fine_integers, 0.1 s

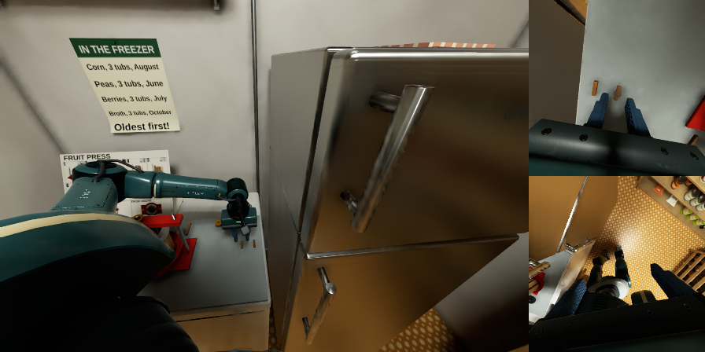R 283 -176 516, 0 1 -100, -9 -100 -1, 110. L 389 341 59, 0 0 -100, -65 76 0, 30. Base. Head 34 34. Camera 104 50 586, 69 47 -55, 56 -83 0
28296,-17648,51553,-31328,1461,38,11000,38948,34114,5926,10842,-29459,12,2973,0,0,0,5951,5863

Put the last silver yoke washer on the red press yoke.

28211,-17647,51580,-31330,1458,36,11000,38891,34166,5097,10858,-29529,56,2973,4,-10,-1,5932,5863
